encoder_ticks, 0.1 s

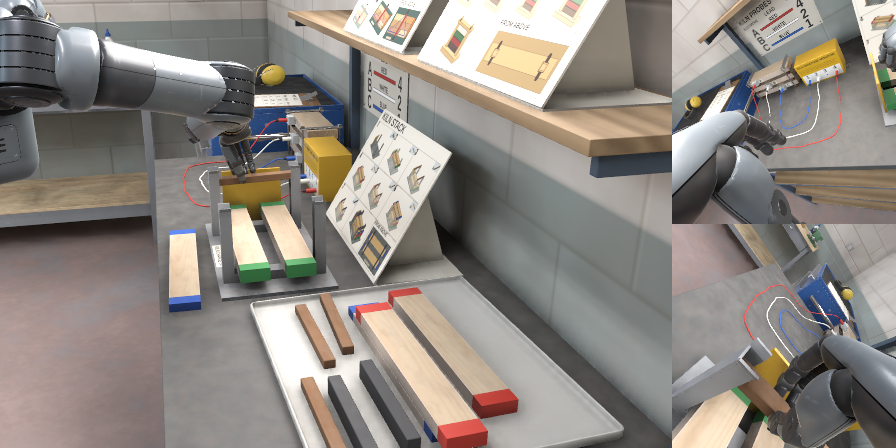R joints 73 28 -86 76 51 -34 21, 676 76 148, 26 -8 -96, 53 85 7, 14, tips 17 32 123, 25 62 125, 6 62 124, -14 58 121. L joints -5 64 21 131 61 -85 27, 481 397 337, 0 0 -100, -100 0 0, 96, tips 17 13 122, 29 -106 123, 6 -107 125, -18 -107 121. Torso joints 775. Camera -331 -1139 625, 69 63 -36, 67 -74 0
2874,2364,1070,2918,2628,1660,2284,14,17,32,123,25,62,125,6,62,124,-14,58,121,1988,2772,2291,3539,2741,1075,2351,96,17,13,122,29,-106,123,6,-107,125,-18,-107,121,775

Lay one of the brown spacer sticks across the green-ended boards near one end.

2851,2336,1063,2865,2648,1693,2258,0,22,69,105,23,38,114,6,51,119,-13,53,119,1988,2772,2291,3539,2741,1075,2351,96,17,13,122,29,-106,123,6,-107,125,-18,-107,121,775
